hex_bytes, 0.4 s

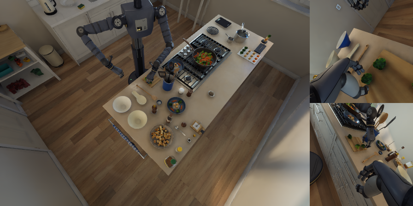R -344 1181 889, 0 100 0, 98 0 -21, 16, tips 15 31 124, 21 62 125, 4 63 125, -13 63 122, -27 65 109. L -7 1247 858, 15 97 -20, 80 0 60, 40, tips 15 -19 124, 24 -74 125, 6 -74 125, -10 -40 66, -21 -39 60. Base. Camera 2210, 3 91 42, 100 -3 0

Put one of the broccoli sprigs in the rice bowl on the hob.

800800800800800800D48800800800800800800800800800800800800800800800818801865800800800B988027C580180084E8007FF84E800800800800800800800800800800
